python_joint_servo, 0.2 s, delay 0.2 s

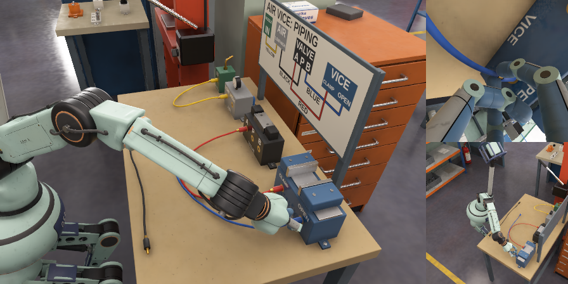R joints 39 43 57 49 50 -71, 656 -373 50, 64 10 -76, 75 12 65, 16, tips 0 28 100, 9 3 142, -9 1 141. Torso joints 106. Base. Camera 342 -771 711, 22 73 -64, 96 -28 1
arm.servo_j([0.681, 0.758, 0.990, 0.852, 0.867, -1.246])
arm.gripper.move(0.016)
arm.move_thumb(0.000, 0.028, 0.100)
arm.move_index(0.009, 0.003, 0.142)
arm.move_middle(-0.009, 0.001, 0.141)
torso.move(0.106)
base.move(0.000, 0.000, 0.000)

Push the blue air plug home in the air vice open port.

arm.servo_j([0.684, 0.756, 0.996, 0.853, 0.869, -1.250])
arm.gripper.move(0.028)
arm.move_thumb(0.000, 0.028, 0.101)
arm.move_index(0.019, 0.009, 0.141)
arm.move_middle(-0.019, 0.007, 0.140)
base.move(0.000, 0.000, -0.001)
